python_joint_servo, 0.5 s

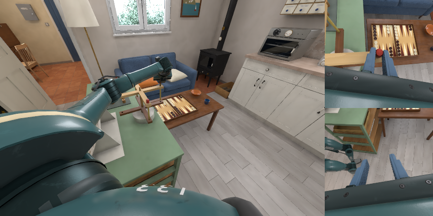R joints 66 64 -44 64 -62 99 -76, 500 -405 346, 12 73 -68, 99 -16 0, 48. L joints 74 43 -64 66 -146 79 65, 670 446 283, 48 48 -73, 71 -71 0, 16. Torso joints 434. Base. Head 34 40. Camera 100 47 621, 64 43 -64, 56 -83 0
right.servo_j([1.143, 1.124, -0.772, 1.125, -1.082, 1.729, -1.332])
right.gripper.move(0.048)
left.servo_j([1.286, 0.746, -1.125, 1.150, -2.542, 1.377, 1.138])
left.gripper.move(0.016)
torso.move(0.434)
base.move(0.000, 0.000, 0.000)
head.move(0.590, 0.699)

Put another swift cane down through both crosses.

left.servo_j([1.256, 0.742, -1.132, 1.140, -2.554, 1.345, 1.157])
left.gripper.move(0.000)
head.move(0.589, 0.699)
